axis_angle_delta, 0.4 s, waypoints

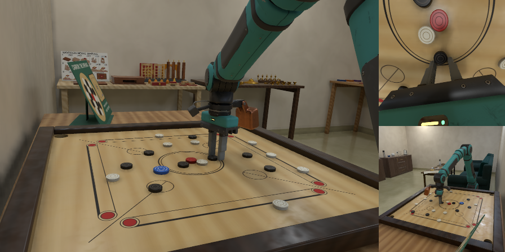R 837 -144 14, 0 0 -100, 96 29 0, 30. Base. Camera 107 215 289, 91 -34 -23, -33 -94 5

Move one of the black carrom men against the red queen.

position: 0.5 2.8 1.6; rotation: -0.62 -0.78 -0.05 0.1; gripper: 2.8
base: 0.0 0.0 0.0
